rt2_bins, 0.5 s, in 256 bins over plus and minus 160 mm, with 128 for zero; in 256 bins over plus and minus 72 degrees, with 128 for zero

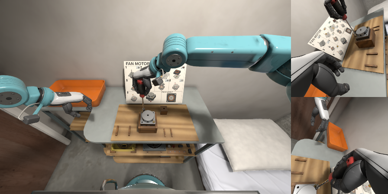R 461 15 268, -2 1 -100, 58 82 -1, 18, tips 15 29 123, 23 62 125, 6 61 123. L 398 287 202, -1 -1 -100, -76 64 0, 31, tips 15 -24 124, 24 -70 125, 6 -70 125. Base. Head 0 47. Camera 143 0 576, 68 0 -73, 0 -100 0

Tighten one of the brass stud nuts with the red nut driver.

0 128 130 128 128 129 219 247 128 128 128 128 128 128 128 128 128 128 128 128 128 128 128 174 128 128 128 128 128 128 128 128 128 128 128 128 128 128
